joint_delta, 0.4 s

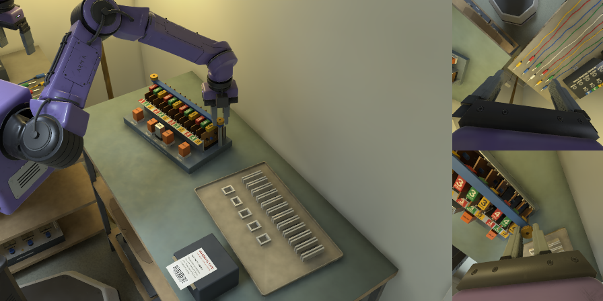R joints 125 -10 -40 90 65 -66 114, 524 -417 132, 0 0 -100, 56 -83 0, 23. L joints 137 53 56 114 85 102 -160, 443 217 266, 0 0 -100, 0 100 0, 94. Torso joints 746. Base. Camera -435 -858 1018, 66 29 -69, 40 -91 0

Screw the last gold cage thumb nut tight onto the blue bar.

R498499498500503498531490 B500500500
